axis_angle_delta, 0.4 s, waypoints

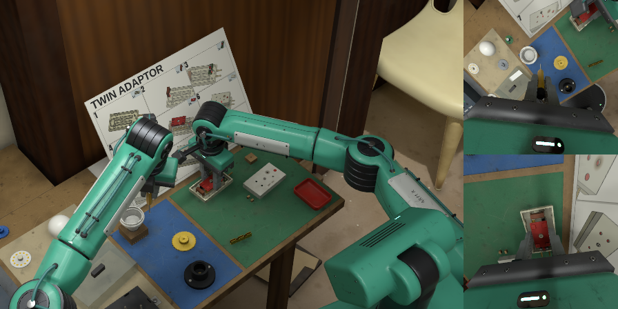R 750 8 28, 0 -1 -100, 93 36 0, 30. L 636 204 207, 21 -2 -98, -52 -85 -9, 13. Camera -382 518 1493, 60 -30 -74, -43 -90 2

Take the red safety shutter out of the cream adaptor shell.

right position: -0.6 -0.2 1.8; gripper: 0.0
left position: 0.0 0.0 0.0; rotation: 0.97 -0.20 -0.16 0.1; gripper: 0.0
